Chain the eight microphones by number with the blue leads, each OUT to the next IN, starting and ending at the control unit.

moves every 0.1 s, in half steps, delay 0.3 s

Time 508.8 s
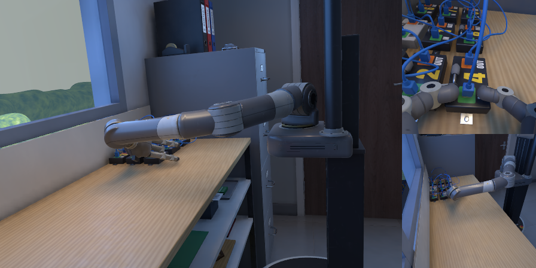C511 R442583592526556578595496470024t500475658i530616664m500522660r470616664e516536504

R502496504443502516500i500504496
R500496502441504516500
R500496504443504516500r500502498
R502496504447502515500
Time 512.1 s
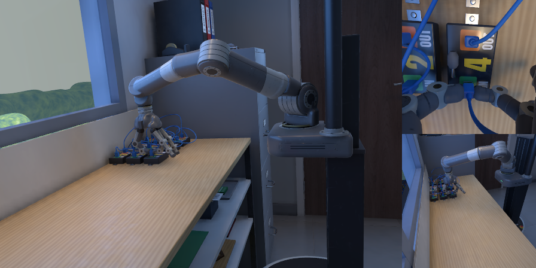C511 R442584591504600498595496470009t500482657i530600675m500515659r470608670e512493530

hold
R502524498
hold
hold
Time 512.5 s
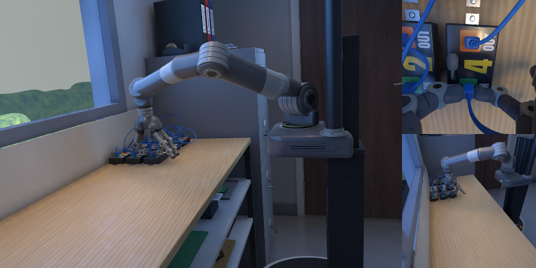C511 R442585591504600498595496470010t500482656i530600675m500515658r470608670e511494530

R502514498t500519492i500502499m500468482r500501499
R502504498t500498509i500512493m500494507r500508494
R502502498t500466519i500515491m500535520r500509493
R502506498t500453517i500520485m500550517r500511491
R500502498t500446510m500552509r500511491
R500506498t500445503i500509492m500551501
R498494498498502498500t500453499i500507494m500518499r500505496
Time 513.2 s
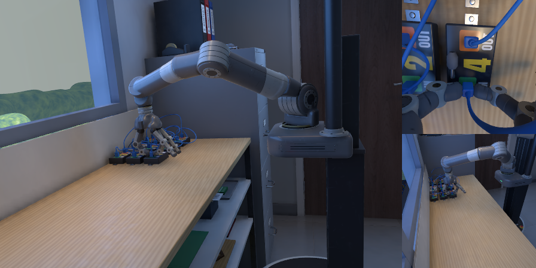C511 R442584591504600498595496470026t500474667i530612667m500523671r470615665e512493530

R498474498498506498500t500463496m500501500
R500458496496512500500t500464493m500493501
R523444487494518500500t500495498i500503497
R540434476492528503500t500501500m500497501
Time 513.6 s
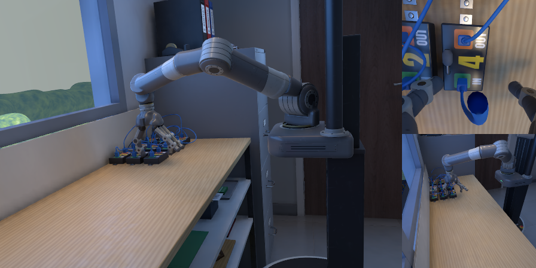C511 R444580590504600498595496469115t500437678i530621661m500575677r470624657e514490529

R552438471490534503500t500511502i500502498
R554440473490538505500t500510502m500499500e557444480
R551442479490542507500i500504496e559448482
R544448499489552509500e555454493
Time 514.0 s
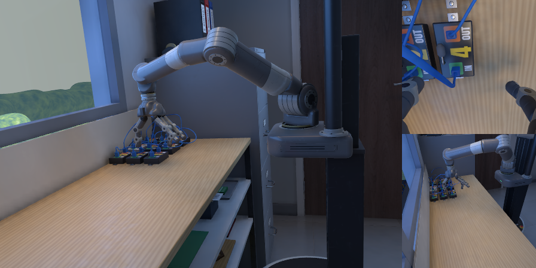C511 R451566585501600492587495450123t500422674i530622659m500568678r470625657e523479527

R533456524489562511500e544462501
R519464551489572515500e530472504
R510470569491580519500e520484499
R505472576497584522500e515498487
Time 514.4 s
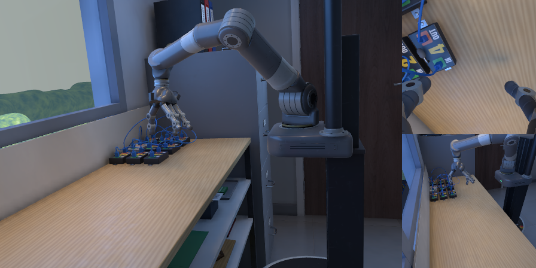C511 R459556584490599487566497425116t500429676i530622659m500568678r470625657e535469524

R503474578501582522500e510510475
R494486570503572520500
R482500561505558514500
R465518548505538508500
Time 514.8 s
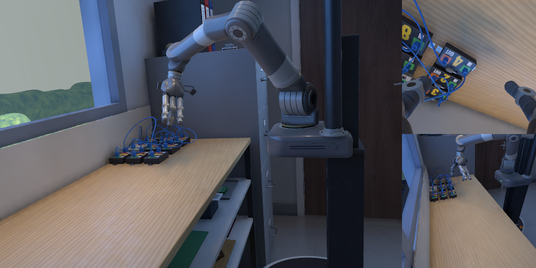C511 R461549599468595495510498400116t500429676i530622659m500568678r470625657e539467522

R450534533504520504500
R446544525504508502500
R449542517
R461532510
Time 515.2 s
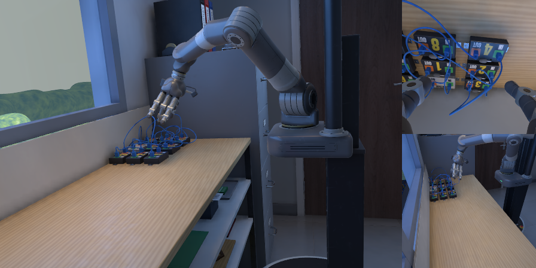C511 R456550612460591511471499404116t500429676i530622659m500568678r470625657e532474521

R476522506
R488510503
hold
R500500498
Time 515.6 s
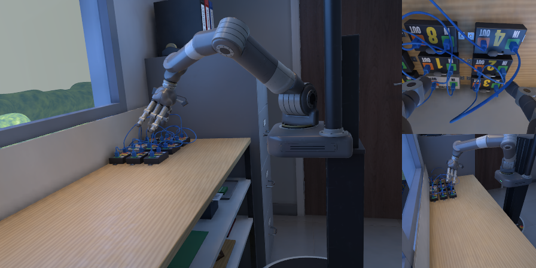C511 R446558616460591513469500405116t500429676i530622659m500568678r470625657e525479524

hold
R502498500
R508492499
R518484493
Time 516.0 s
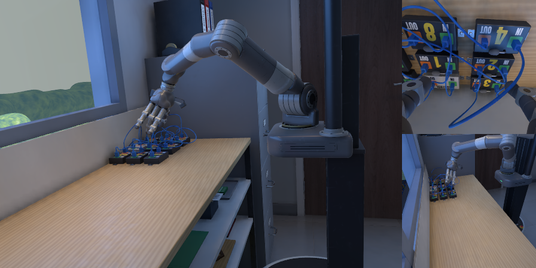C511 R445559616460591513470500405116t500429676i530622659m500568678r470625657e525479524

R537472488e525484482
R551460487e535478478
R559454494e541472485
R560458508e536472494
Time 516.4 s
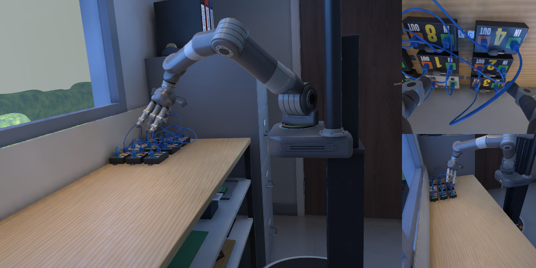C511 R449555614460591513470501405116t500429676i530622659m500568678r470625657e528477522

R554468533e517476515
R544480559e496480536
R537492584e476482557
R532498596e467484572
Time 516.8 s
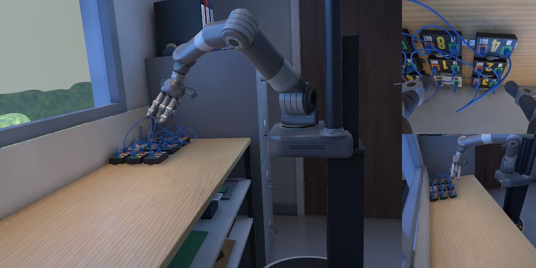C511 R461546615459590513470500405116t500429676i530622659m500568678r470625657e536471521

R530500600e467488578
R526502596500500500500e469494578
R511510585
R494520570
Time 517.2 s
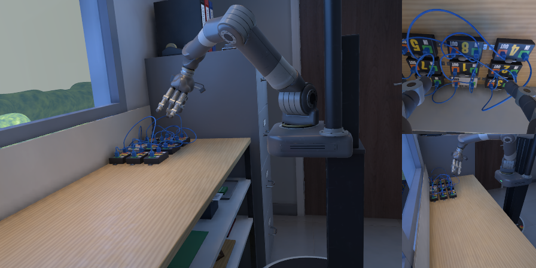C511 R469545634460591513470500405116t500429676i530622659m500568678r470625657e530467535

R471532550
R456540533
R451542521
R451540513
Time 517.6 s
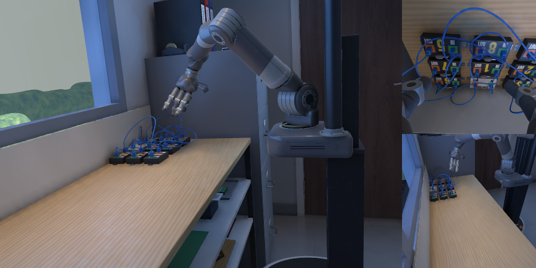C511 R470548651460591512470500405116t500429676i530622659m500568678r470625657e523469550

R463530508
R478518505
R490508501
hold
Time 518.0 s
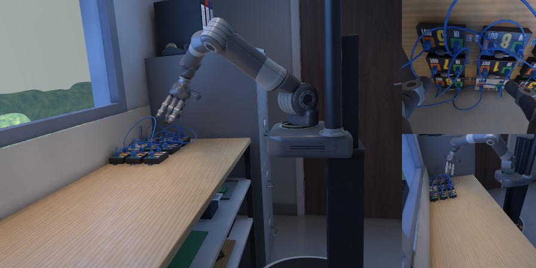C511 R460557656460591512470500405116t500429676i530622659m500568678r470625657e516475555

hold
hold
hold
R512490497t500499500m500501500
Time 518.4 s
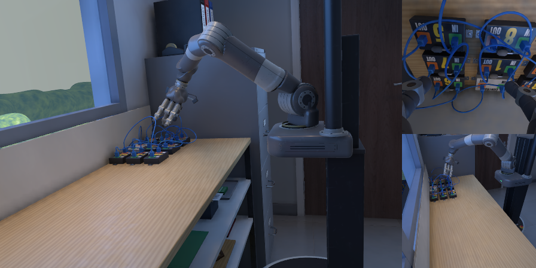C511 R458559656460591513470500405116t500429676i530622659m500568678r470625657e516476556

R524478494e511488487
R545462487
R561454480m500501500
R574450473498500496500
R582454467497500490500
